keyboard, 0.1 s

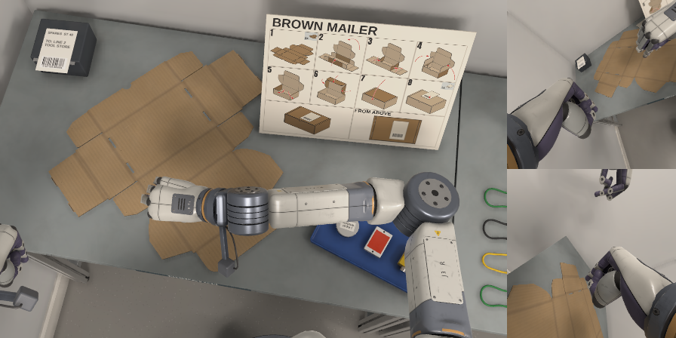R -193 1046 298, -40 85 34, -91 -41 -5, 0, tips 21 44 80, 17 48 125, 6 44 74, -10 40 66, -22 38 60. L -397 937 175, 0 100 0, 0 0 -100, 0, tips 21 -44 80, 17 -48 125, 6 -44 75, -10 -40 66, -22 -38 60. Camera 1245, -1 94 33, 100 1 0

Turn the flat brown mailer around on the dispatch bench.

R> d6 f10 s11 k4 e1 l3
